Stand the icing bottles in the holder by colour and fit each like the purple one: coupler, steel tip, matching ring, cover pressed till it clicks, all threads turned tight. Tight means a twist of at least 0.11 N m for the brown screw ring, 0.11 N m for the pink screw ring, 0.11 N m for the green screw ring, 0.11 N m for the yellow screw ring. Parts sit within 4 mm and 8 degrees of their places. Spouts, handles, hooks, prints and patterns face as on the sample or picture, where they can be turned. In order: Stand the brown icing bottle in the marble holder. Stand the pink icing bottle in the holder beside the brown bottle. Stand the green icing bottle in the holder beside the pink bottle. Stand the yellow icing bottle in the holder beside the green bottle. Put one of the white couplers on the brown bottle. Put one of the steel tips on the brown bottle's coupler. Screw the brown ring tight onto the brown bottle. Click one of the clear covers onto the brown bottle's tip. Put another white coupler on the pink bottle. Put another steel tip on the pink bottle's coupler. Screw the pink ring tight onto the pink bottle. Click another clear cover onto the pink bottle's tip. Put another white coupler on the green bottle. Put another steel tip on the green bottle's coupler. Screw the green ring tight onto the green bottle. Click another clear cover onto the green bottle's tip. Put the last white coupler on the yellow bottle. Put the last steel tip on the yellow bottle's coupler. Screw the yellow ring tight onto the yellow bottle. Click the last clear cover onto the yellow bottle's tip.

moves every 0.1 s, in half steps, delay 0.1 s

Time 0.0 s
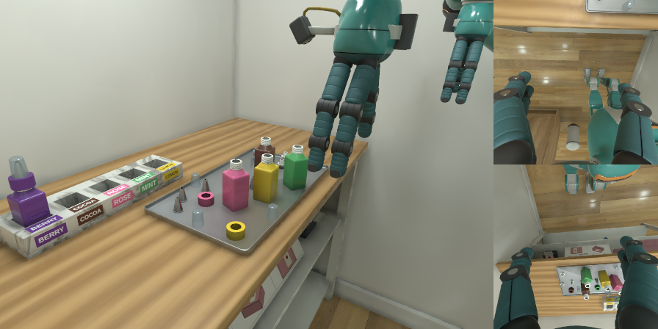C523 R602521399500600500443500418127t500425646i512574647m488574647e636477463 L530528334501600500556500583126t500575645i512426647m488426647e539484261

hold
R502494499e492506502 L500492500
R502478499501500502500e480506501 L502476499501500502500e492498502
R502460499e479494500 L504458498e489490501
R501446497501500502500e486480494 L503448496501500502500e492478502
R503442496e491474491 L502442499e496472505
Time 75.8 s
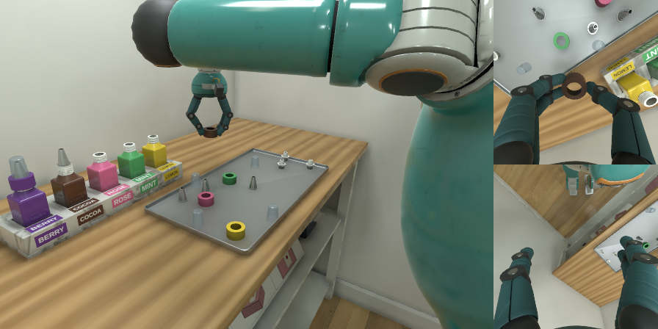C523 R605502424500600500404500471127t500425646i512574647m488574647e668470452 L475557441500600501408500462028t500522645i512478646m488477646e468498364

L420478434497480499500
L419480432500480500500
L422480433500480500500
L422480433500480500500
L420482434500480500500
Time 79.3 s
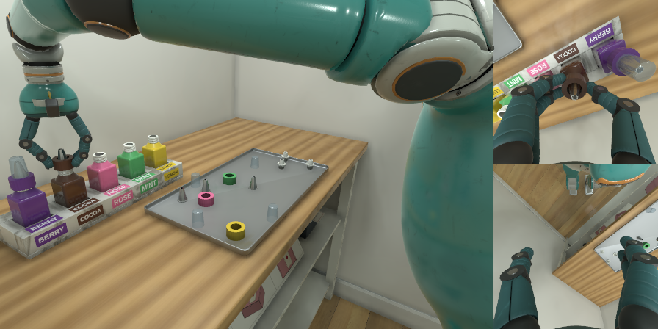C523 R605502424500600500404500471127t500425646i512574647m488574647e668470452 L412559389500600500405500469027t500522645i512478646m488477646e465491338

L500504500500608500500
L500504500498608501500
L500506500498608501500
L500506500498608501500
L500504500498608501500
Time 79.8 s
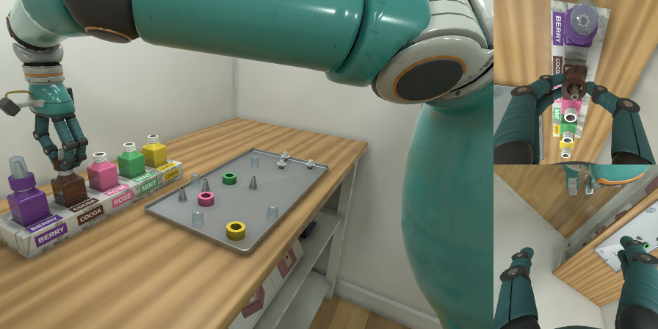C523 R605502424500600500404500471127t500425646i512574647m488574647e668470452 L412559390500600501422499563027t500522645i512478646m488477646e465491337

L500504500498608501500
L500506500497608499500
L500506500497608499500
L500506500500608500500
L500504500500608500500
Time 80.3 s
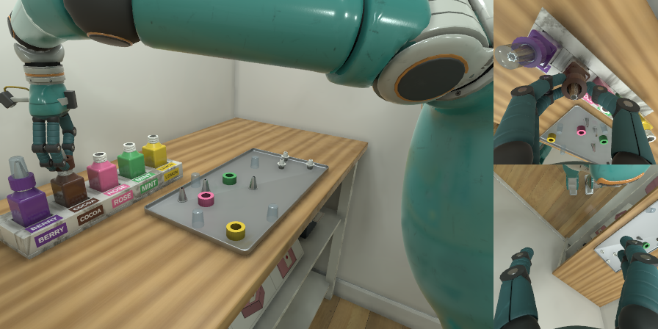C523 R605502424500600500404500471127t500425646i512574647m488574647e668470452 L413559390500600500510500600027t500522645i512478646m488477646e465492337

L499504498498608501500
L500506500498608501500
L500506500498608501500
L499506498498608501500
L499506498499608498500
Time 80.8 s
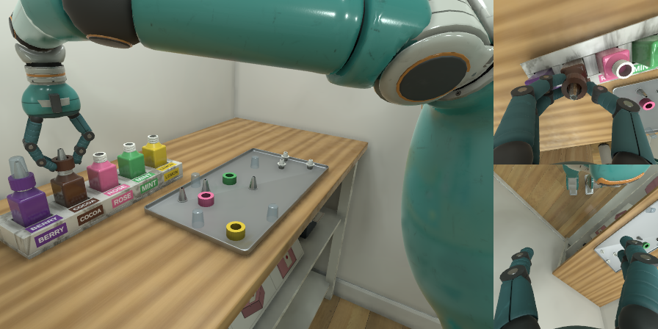C523 R605502424500600500404500471127t500425646i512574647m488574647e668470452 L413560390499600500589500546027t500522645i512478646m488477646e465492337

L499506498499608498500
L499506498498608501500
L499506498498608501500
L499506498498600501500
L500506500500564500500
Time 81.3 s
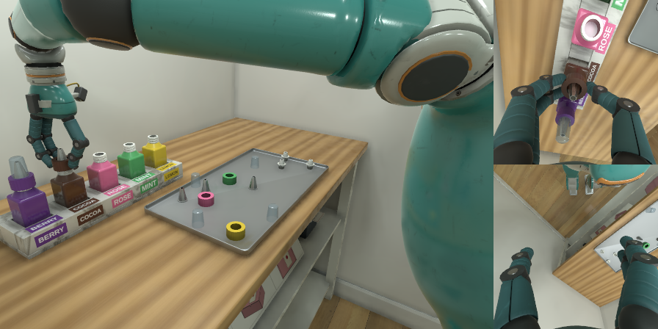C523 R605502424500600500404500471127t500425646i512574647m488574647e668470452 L413560390500600500587500451027t500522645i512478646m488477646e465493337

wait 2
L498504501
Lt500485495i500512496m500511497
Lt500495499i500504499m500504499
L500502500t500501500i500499500m500499500
Lt500502500i500498500m500498500
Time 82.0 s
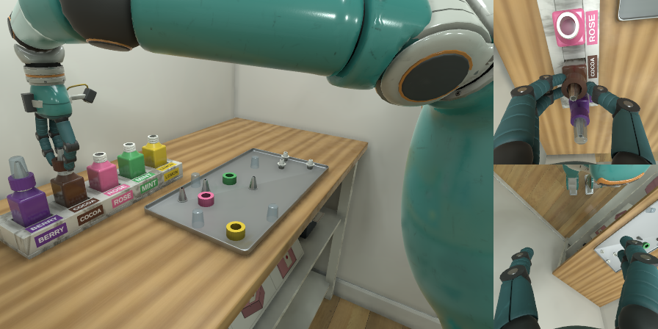C523 R605502424500600500404500471127t500425646i512574647m488574647e668470452 L413560390500600500577500436028t500523645i512478646m488477646e465493336

L498504501500494500500t500503500i500497500m500497500
L498504501500458500500i500497500m500497500e500494504
L501502502500416500500
L499498503500396500500m500499500
L498500501500394500500m500501500
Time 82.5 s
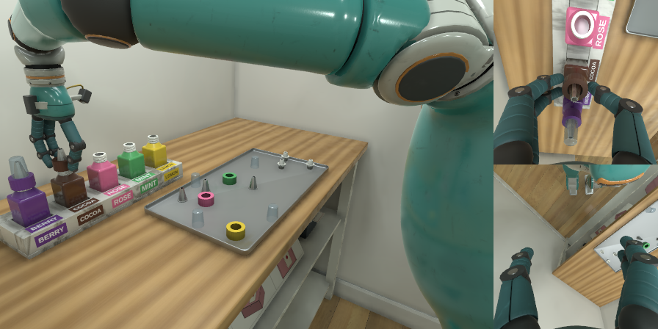C523 R605502424500600500404500471127t500425646i512574647m488574647e668470452 L413560390500600500596500472035t500526645i512474646m488473646e465492337

L498502501501394502500m500501500
L498502501501394502500
L500500500502394499500
L500500500502394499500
L497500499500392500500
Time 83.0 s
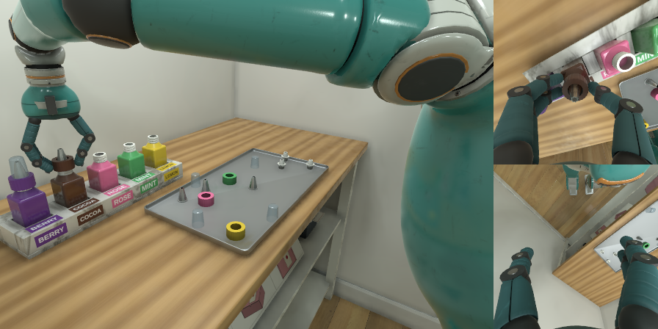C523 R605502424500600500404500471127t500425646i512574647m488574647e668470452 L413560390500600500576500565035t500526645i512474646m488474646e465492337

L497500499500394500500t500502500i500499500m500499500
L500500500500394500500
L500500500500394500500
L499500498502392499500
L499500498503394501500
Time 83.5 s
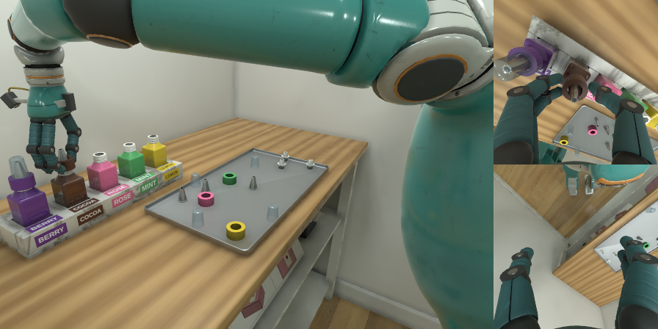C523 R605502424500600500404500471127t500425646i512574647m488574647e668470452 L412560390500600500487500599038t500528645i512473646m488473646e465492338

L499500498500394500500m500499500
L500500500500394500500
L500500500500392500500
L501500497500394500500
L502502499502396499500
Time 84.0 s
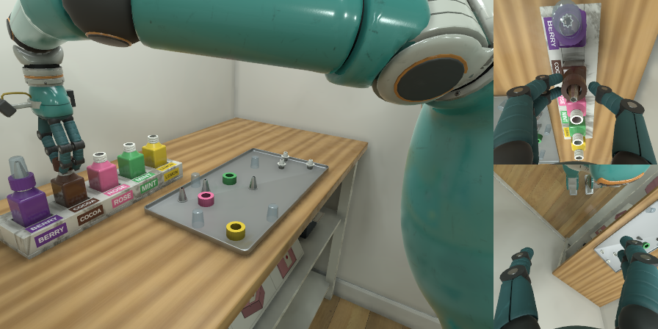C523 R605502424500600500404500471127t500425646i512574647m488574647e668470452 L412560390500600500409500542038t500528645i512473646m488473646e465492337

L502502499502394499500
L502500499500392500500
L500498500500394500500e500490504
L500500500500394500500
L502500499502402499500
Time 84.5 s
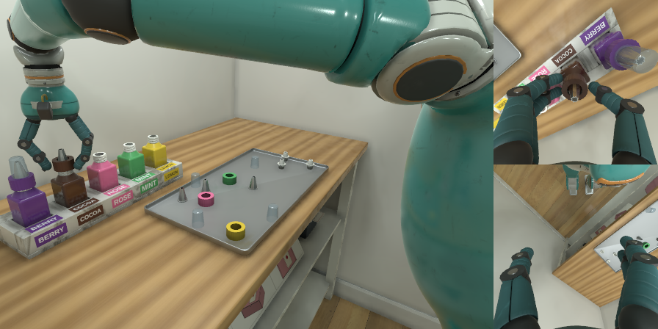C523 R605502424500600500404500471127t500425646i512574647m488574647e668471452 L412560389500600500415500448038t500528645i512473646m488473646e465490338

L502500499502438499500
L499500498500478500500
hold
hold
L498496501t500496500i500503500m500503500
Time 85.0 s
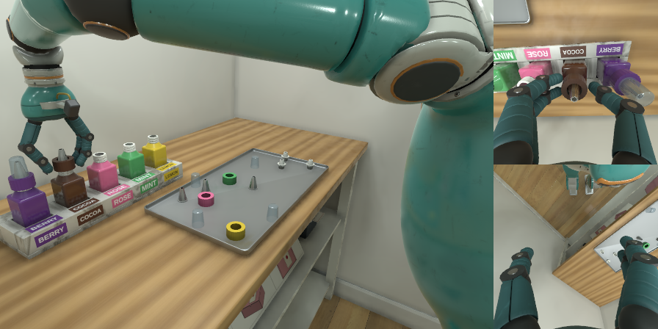C523 R605502424500600500404500471127t500425646i512574647m488574647e668470452 L413560389500600500440500420038t500528645i512473646m488473646e465490337

L498494501t500495500i500504500m500504500
Li500504500
Lt500495500i500504500m500504500
Lt500501500i500499500
L500500500500506500500t500501500i500499500m500500501
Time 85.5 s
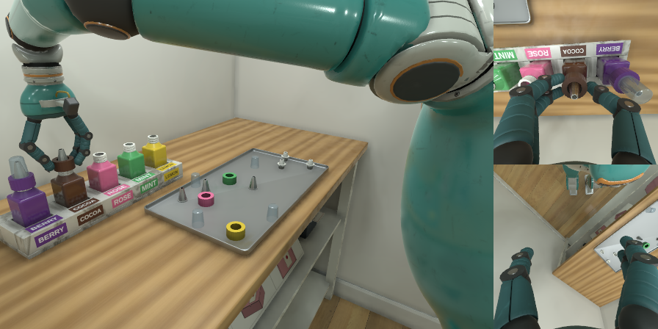C523 R605502424500600500404500471127t500425646i512574647m488574647e668470452 L412560389500600500440500420031t500524646i512476647m488476646e465490338

L500500500500544500500t500492498i500506499m500504499
L498500501498584501500t500484495i500512497m500510497
L498502501498602501500t500487496i500511497m500509497
L500500500500604500500t500487495i500511497m500510497
L500500500500606500500t500487495i500512496m500511497
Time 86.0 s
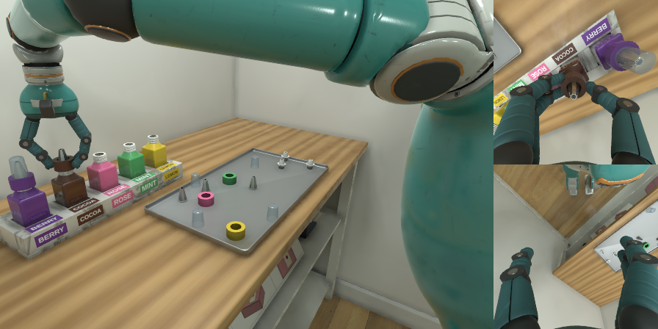C523 R605502424500600500404500471127t500425646i512574647m488574647e668470452 L412560390500600500402500479028t500522645i512476646m488477646e465491338

L500500500498606501500t500486494i500513496
L500500500498606501500t500486495
L500500500500606500500m500511497
L500500500500606500500t500484494i500514496m500513496
L500502500498606501500
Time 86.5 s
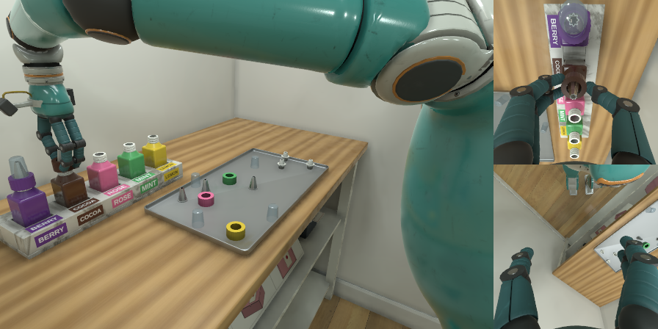C523 R605502424500600500404500471127t500425646i512574647m488574647e668470452 L412560390500600500429500570028t500522645i512476646m488477646e465491337

L500502500498606501500
L501500502500608500500
L500502500500608500500
L500502500498606501500
L502500499498606501500
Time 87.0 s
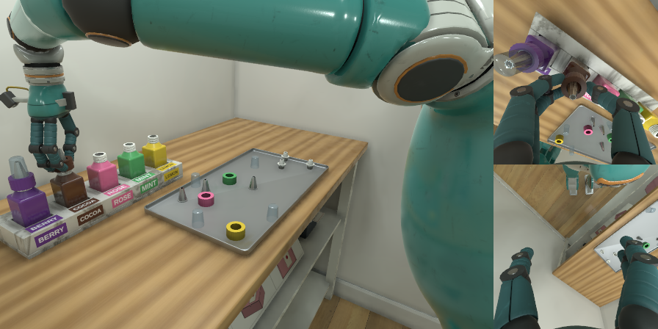C523 R605502424500600500404500471127t500425646i512574647m488574647e668470452 L413560390500600500520500598027t500521645i512477646m488477646e465492337

L500502500500608500500t500483493i500515495m500514496
L499502498500606500500
L499500498498606501500t500482493i500516495
L499500498498606501500t500481492i500517494m500515495
L500502500498606501500
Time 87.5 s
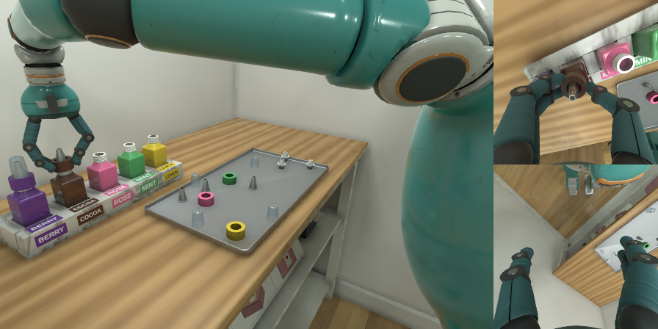C523 R605502424500600500404500471127t500425646i512574647m488574647e668470452 L413560390500600500593500537027t500521645i512477646m488477646e465493337

L500502500498606501500
L499502498500608500500
L497500499500608500500e499496503
L497500499500600500500
L498500501500562500500
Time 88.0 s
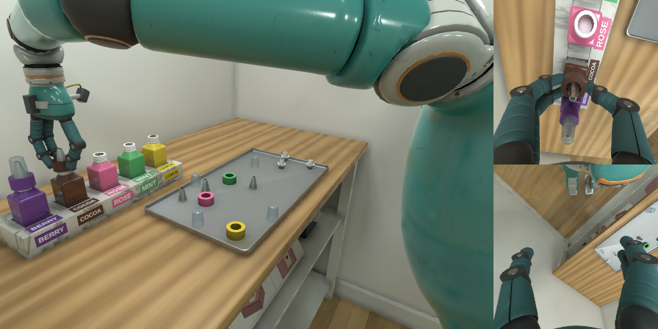C523 R605502424500600500404500471127t500425646i512574647m488574647e668470452 L413560389500600500583500444027t500521644i512477646m488477646e465492337

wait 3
Lt500491497i500509498m500508498
L500498500t500499500i500501500m500501500
Lt500501500i500498500m500498500
L500500500500494500500t500502500i500497500m500497500
L500502500500456500500t500503500i500497500m500497500
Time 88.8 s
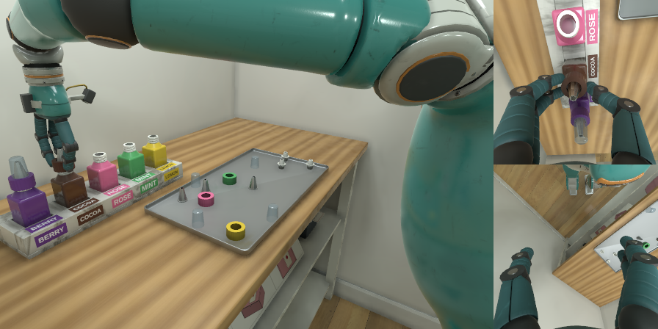C523 R605502424500600500404500471127t500425646i512574647m488574647e668470452 L413560389500600500577500436031t500523645i512475647m488476647e465493337

L500502500500416500500
L501500502500398500500
L501500502500396500500
L500500500500394500500
L500500500501394502500
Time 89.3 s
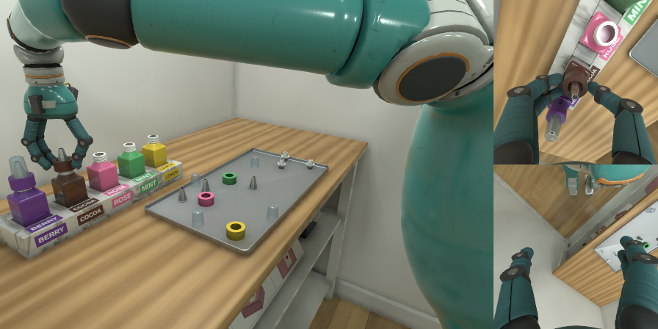C523 R605502424500600500404500471127t500425646i512574647m488574647e668470452 L413560390500600500599500511036t500526645i512473647m488474647e465492337

L498500501501392502500
L498500501500394500500
L498500501502394499500
L500500500502394499500
L500500500500394500500
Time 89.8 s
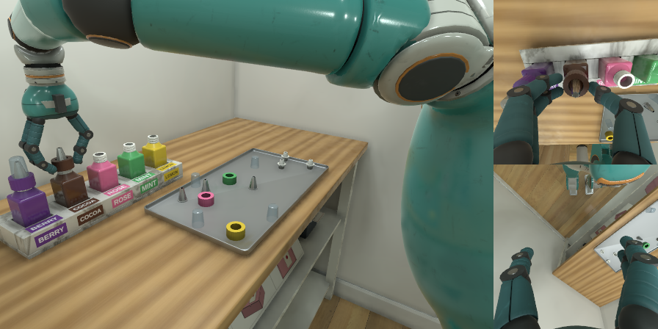C523 R605502424500600500404500471127t500425646i512574647m488574647e668470452 L412560390500600500545500589036t500526645i512473647m488474647e465492337

L500500500500392500500
L500502500500392500500
L499500498500394500500
L499500498500394500500
L500500500500394500500
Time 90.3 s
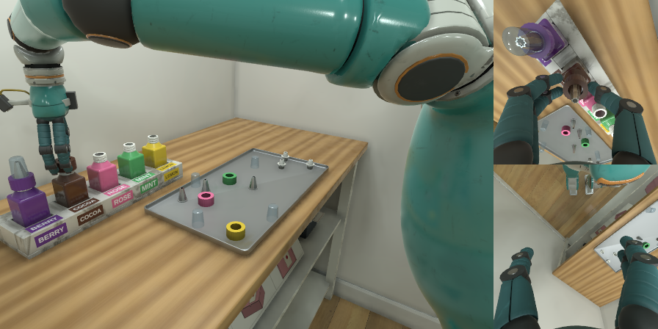C523 R605502424500600500404500471127t500425646i512574647m488574647e668470452 L412560390500600500449500586036t500526645i512473647m488474647e465492337

L500500500501394502500e499490503
L500500500501394502500t500501500
L500498500502394499500m500499500
L499500498502394499500t500502500
L499502498500394500500
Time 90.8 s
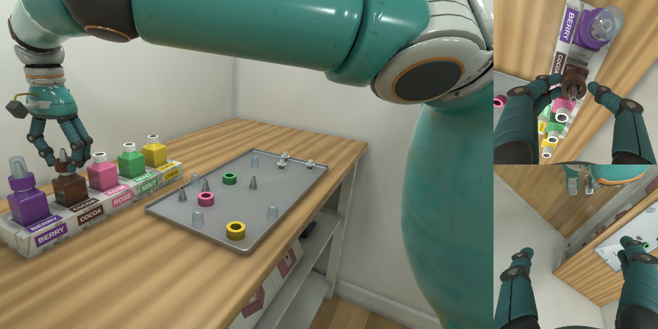C523 R605502424500600500404500471127t500425646i512574647m488574647e668470452 L412560390500600500400500505037t500527645i512473647m488473647e465491337

L499500498500394500500
L500500500502394499500
L500500500502402499500
L500500500500438500500
hold
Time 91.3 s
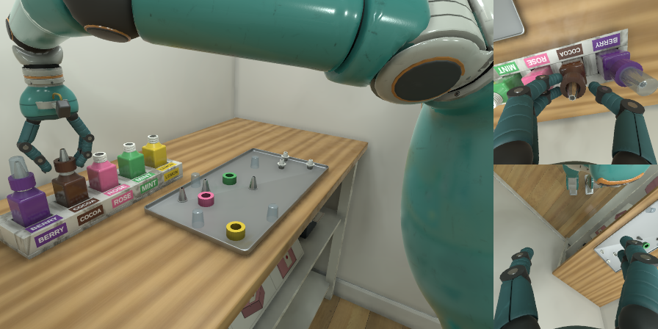C523 R605502424500600500404500471127t500425646i512574647m488574647e668470452 L412560389500600500437500423039t500528645i512472647m488472647e465491338

hold
L500500500500500500500
hold
Lt500497500i500504500m500504500
L503500501t500496500i500505500m500505500
Lt500496500i500505500m500505500
L503498501t500496500i500505500m500505500
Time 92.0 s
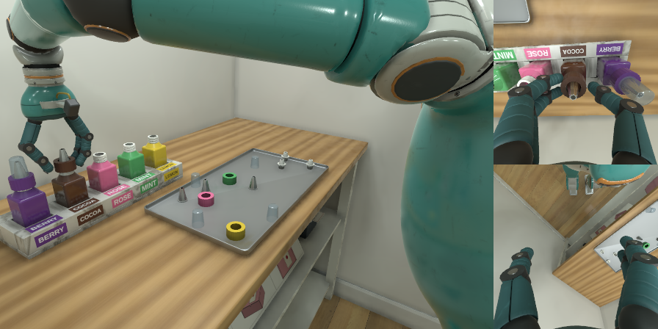C523 R605502424500600500404500471127t500425646i512574647m488574647e668470452 L413560390500600500440500420033t500526645i512475647m488476647e465491337

Lt500499500i500502500m500505500
L500500500t500497499i500503499m500503499
L500500500500508500500t500488496i500509497m500508497
L500500500500544500500t500480493i500515495m500514495
L498500501500584500500t500479492i500516495m500515495
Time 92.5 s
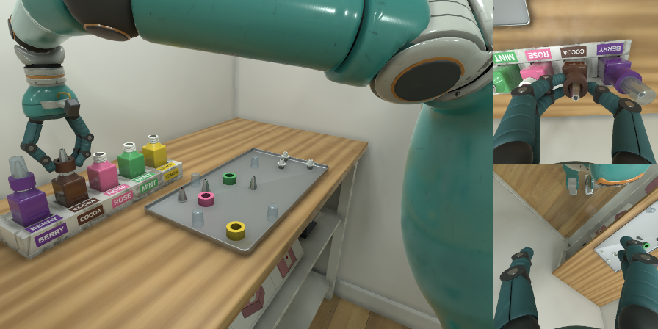C523 R605502424500600500404500471127t500425646i512574647m488574647e668470452 L413560390500600500430500429028t500523645i512478646m488478646e465491337

L498500501500602500500t500479492i500517494m500516494
L500500500498604501500
L500500500498606501500
L500498500500606500500
L500498500500606500500
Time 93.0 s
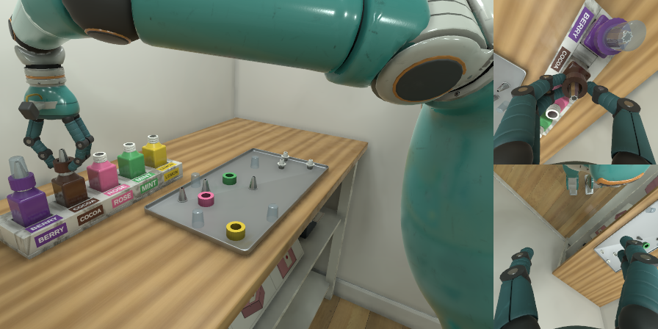C523 R605502424500600500404500471127t500425646i512574647m488574647e668470452 L413560390500600500402500518027t500522645i512478646m488479646e465491337

L501500502498606501500
L501500502498606501500
L503500501500608500500
L502500499500608500500
L500498500498608501500
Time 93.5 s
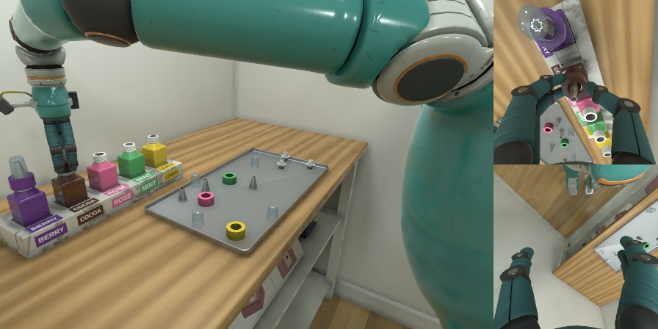C523 R605502424500600500404500471127t500425646i512574647m488574647e668470452 L413560390500600500462499592027t500522645i512478646m488479646e465492337

L500498500498606501500
L502500499499606498500
L502500499499606498500e501496502
L500500500498606501500
L500498500499608503500
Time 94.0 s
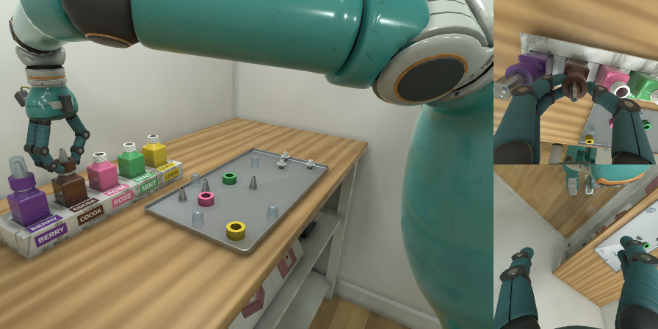C523 R605502424500600500404500471127t500425646i512574647m488574647e668470452 L413561390500600500557500582027t500522645i512478646m488479646e465492337

L502500499500606500500
L501500497499606498500
L499500498498606501500
L500498500498608501500
L500498500500608500500
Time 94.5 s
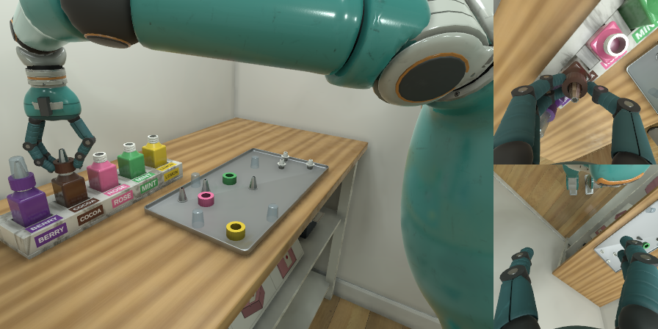C523 R605502424500600500404500471127t500425646i512574647m488574647e668470452 L413561390500600500600500498027t500522645i512478646m488479646e465492337

L499500498500606500500
L499500498500598500500
L500500500500562500500
hold
hold
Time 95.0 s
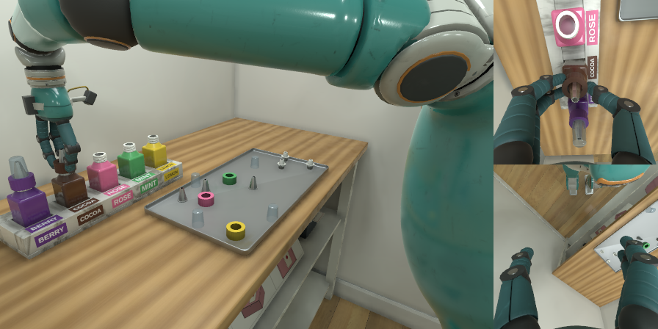C523 R605502424500600500404500471127t500425646i512574647m488574647e668470452 L413561389500600500577500436027t500522645i512478646m488479646e465493336

hold
L500498500t500490497i500509498m500508498
L498496501t500501500i500501500m500501500
Lt500501500i500499500m500499500
L501498502498494501500t500502500i500497500m500497500
L501500502500456500500t500503500i500496500m500496500
L503502501500416500500
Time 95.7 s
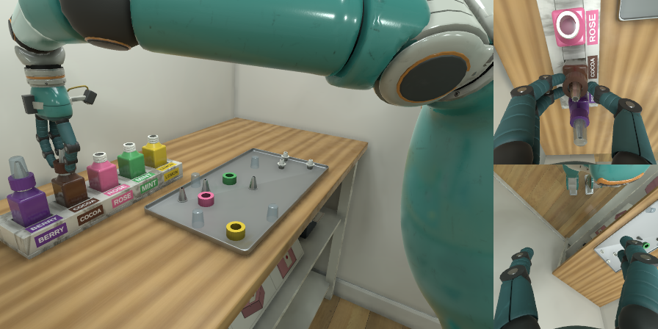C523 R605502424500600500404500471127t500425646i512574647m488574647e668470452 L413560390500600500580500440032t500525645i512476647m488476647e465493337

L500502500500398500500
L501500502501394502500m500498500
L500500500501394502500i500499500
L500500500502394499500t500501500
L499500503502394499500
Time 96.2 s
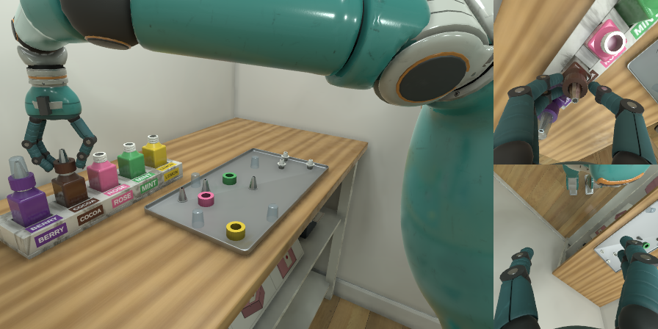C523 R605502424500600500404500471127t500425646i512574647m488574647e668470452 L413560390499600500595501531038t500528645i512473647m488473647e465493337

L499500503500392500500
L498500501500394500500
L498500501501394502500e501492502
L500500500501394502500
L500500500500394500500
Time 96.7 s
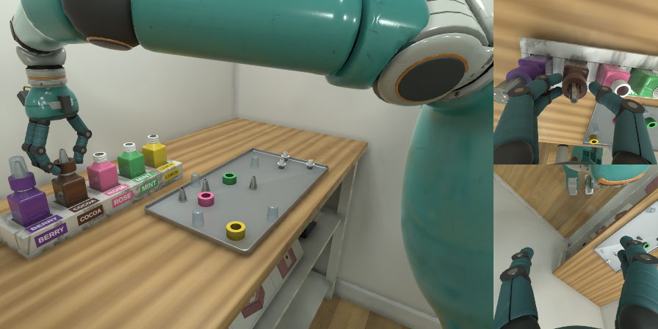C523 R605502424500600500404500471127t500425646i512574647m488574647e668470452 L413561390499600500526500597039t500529645i512473647m488473647e465492337

L499502498502394499500
L497500499502394499500
L497498499500394500500
L500500500500394500500
L500500500501394502500
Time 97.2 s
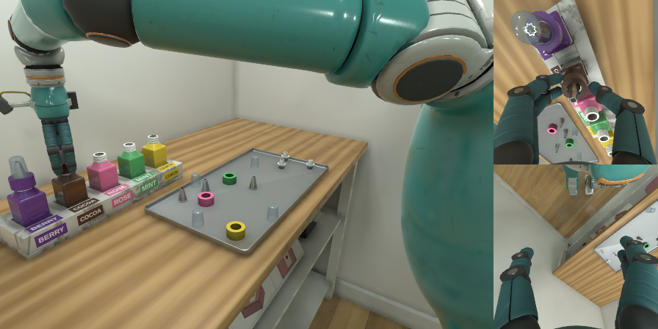C523 R605502424500600500404500471127t500425646i512574647m488574647e668470452 L413561390500600500433500574039t500529645i512473647m488473647e465492338

L499500498501394502500
L499500498500394500500
L499500498502394499500
L500500500502396499500
L501500497500394500500
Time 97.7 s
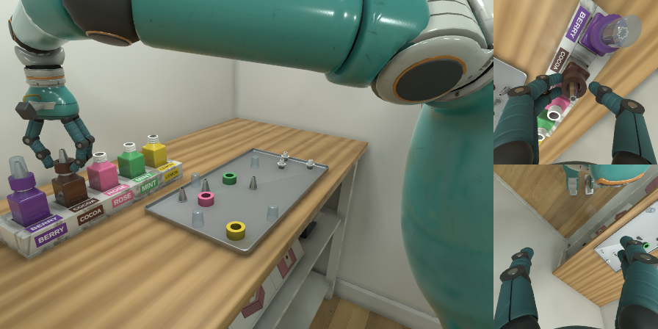C523 R605502424500600500404500471127t500425646i512574647m488574647e668470452 L412561390500600500401500485039t500529645i512473647m488473647e465492338

L502500499500392500500
L502500499500400500500
L500500500500438500500
hold
hold
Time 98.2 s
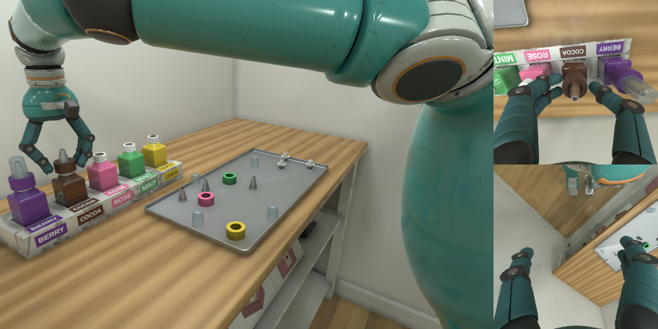C523 R605502424500600500404500471127t500425646i512574647m488574647e668470452 L413561390500600499440500420039t500529645i512473647m488473647e465491338

hold
L500498500t500495500i500506500m500505500
L501496497
Li500506500m500505500
L499500498t500495500i500502500m500505500
L500502500t500499500i500502499m500501500
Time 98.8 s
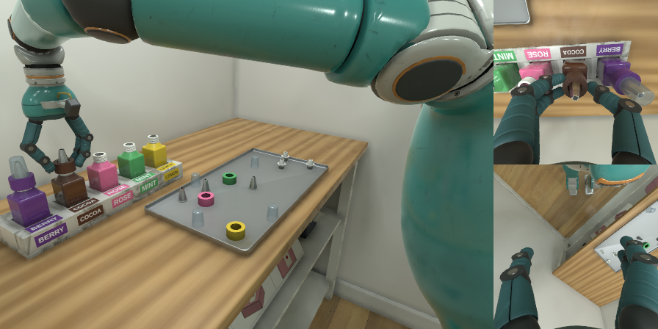C523 R605502424500600500404500471127t500425646i512574647m488574647e668470452 L413560389500600500440500420031t500525646i512477647m488477647e465491337

L500502500500508500500t500492498i500508498m500506498
L500502500500546500500t500484494i500514495m500513495
L498502501500586500500t500478491i500518494m500517494
L498502501500606500500
L500500500500612500500i500518494e499494503
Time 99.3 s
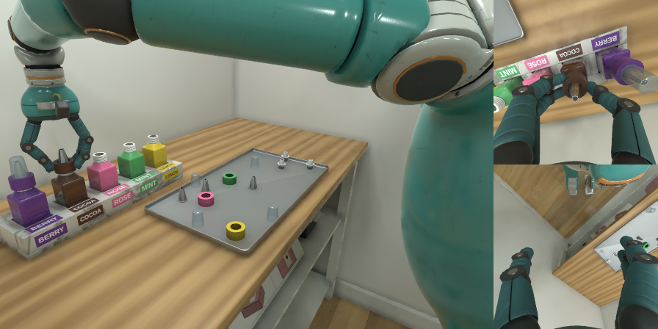C523 R605502424500600500404500471127t500425646i512574647m488574647e668470452 L413561390500600500412500453027t500523645i512478646m488479646e465492337

L500500500500612500500
L500500500500612500500
L500500500498612501500
L500500500498612501500
L500500500500614500500
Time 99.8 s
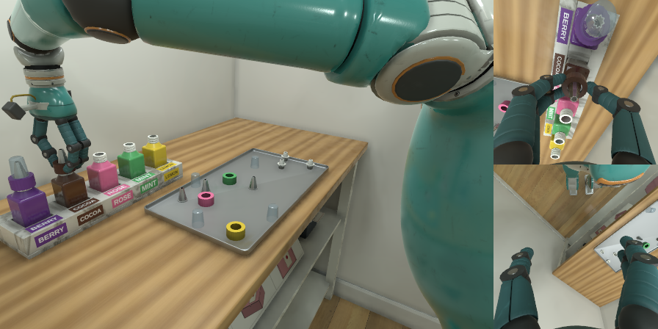C523 R605502424500600500404500471127t500425646i512574647m488574647e668470452 L413561390500600500415500553027t500522645i512478646m488479646e465491338

L500500500500612500500
L500500500498610501500
L501500502498612501500
L503500501500612500500
L502502499500612500500
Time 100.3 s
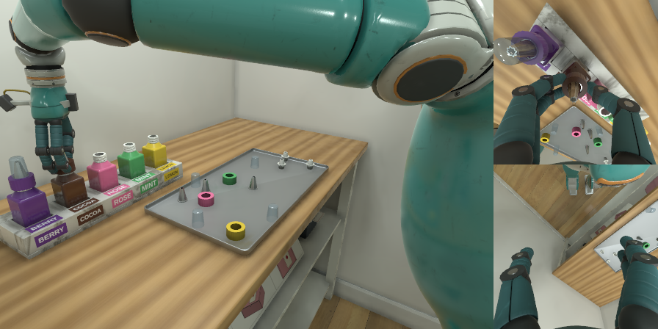C523 R605502424500600500404500471127t500425646i512574647m488574647e668470452 L413561390500600500503500600027t500522645i512478647m488479646e465492337

L499500498500612500500
L500500500498612501500
L500500500498612501500
L502500499498612501500
L499500498498612501500
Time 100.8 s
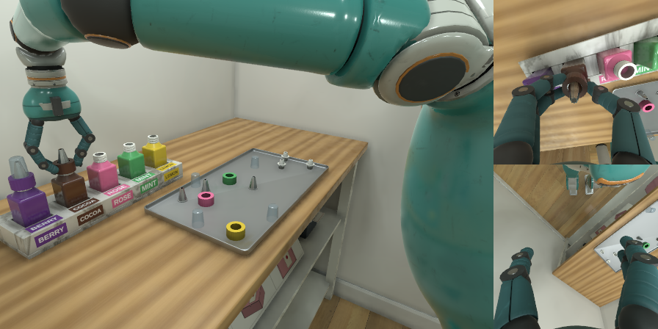C523 R605502424500600500404500471127t500425646i512574647m488574647e668470452 L413561390500600500588500548027t500522645i512478647m488479646e465492336

L499500498498610501500
L499500498500592500500
L500500500500576500500
L500500500500566500500
L500500500498562501500
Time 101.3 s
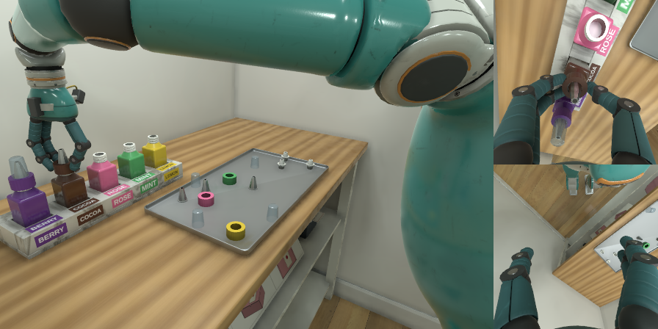C523 R605502424500600500404500471127t500425646i512574647m488574647e668470452 L413561390500600500593500464027t500522645i512478647m488479646e465493336

L499500498498550501500
L499500498500536500500
L500500500500518500500
L498500501500506500500
hold
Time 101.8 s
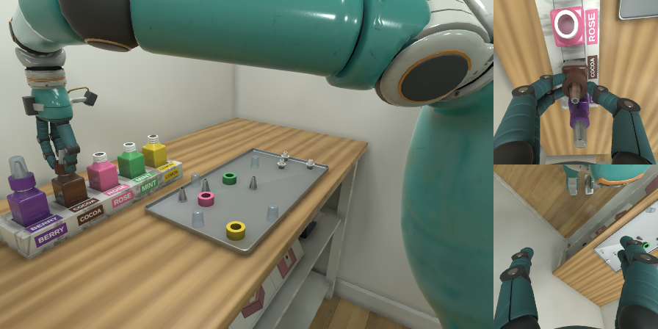C523 R605502424500600500404500471127t500425646i512574647m488574647e668470452 L413561389500600500576500435027t500522645i512478647m488479646e465493336

hold
L499498498t500484495i500514496m500512497
Lt500495499i500505499m500504499
Lt500501500i500499500m500499500
L500494500t500502500i500498500m500498500
L500476500t500503500i500497500m500497500
L500456500t500504500i500496500m500496500
